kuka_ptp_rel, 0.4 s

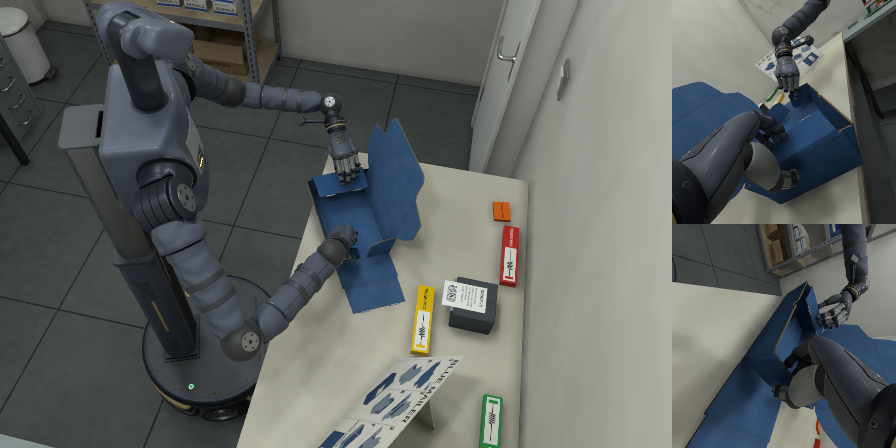R joints 25 44 -50 105 65 -46 -70, 484 -118 63, 49 6 -87, -13 99 0, 8, tips 15 30 124, 15 63 125, 7 43 75, -10 40 66, -21 39 59. L joints 22 34 -27 83 98 -69 -77, 499 144 82, 5 -40 -91, -12 91 -41, 51, tips 15 -14 124, 21 -79 125, 4 -81 125, -12 -77 121, -28 -76 109. Torso joints 823. Base. Camera 303 -999 1437, 9 58 -81, 99 -15 1

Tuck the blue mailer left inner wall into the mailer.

R: GRIP(0.0)
R: SET_thumb({thumb_x 0.2, thumb_y 7.9, thumb_z -2.2})
R: SET_index({index_x 1.5, index_y -8.2, index_z -2.4})
R: SET_middle({middle_x 0.1, middle_y 0.0, middle_z -1.1})
R: SET_ring({ring_x 0.1, ring_y 0.0, ring_z -1.2})
L: GRIP(48.9)
